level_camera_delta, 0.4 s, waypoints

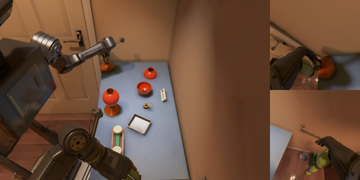R -44 666 241, 0 100 0, 96 0 -28, 96, tips 15 -12 123, 21 106 124, 4 106 125, -13 107 122, -28 104 102. L -195 958 1143, -1 100 1, 55 1 -83, 13, tips 15 -33 123, 24 -61 125, 6 -61 124, -10 -41 56, -22 -41 51. Base. Camera 1054, 1 75 66, 100 -1 0

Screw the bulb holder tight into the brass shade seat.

R500500500500500500500 L515499492500500500487t502481493i499509497m499509496r500498499l501500500 B500500501
